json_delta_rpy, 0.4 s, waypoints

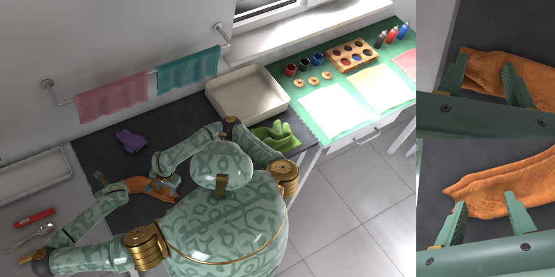R 367 50 28, -1 0 -100, 83 56 0, 49. L 461 246 35, 57 1 -82, 4 -100 1, 46. Base. Camera -289 329 1451, 46 -32 -83, -49 -87 6

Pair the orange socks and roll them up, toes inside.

{"right": {"position": {"x": 41.7, "y": 28.3, "z": 4.8}, "rotation": {"roll": 0.0, "pitch": 0.0, "yaw": -0.1}}, "left": {"position": {"x": 5.5, "y": 15.1, "z": 58.0}, "rotation": {"roll": 0.1, "pitch": 0.0, "yaw": 0.0}}, "base": {"forward": 0.0, "left": 0.1, "turn_left": 0.0}}
